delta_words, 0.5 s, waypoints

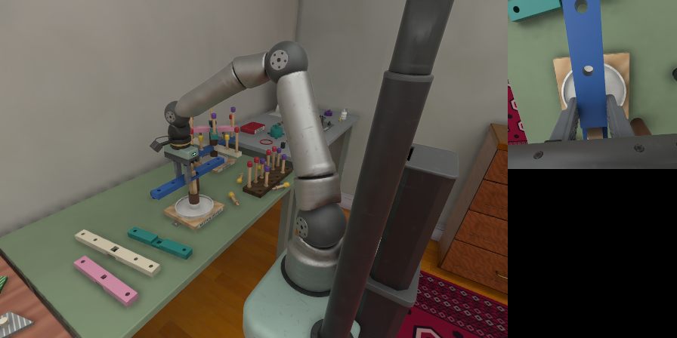R -221 457 795, 0 100 0, -84 0 55, 31. Base. Camera 618, 2 46 89, 100 -4 0

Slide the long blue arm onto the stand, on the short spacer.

R right 1 down 59 near 1 tipaway 0 close 31 B500500500
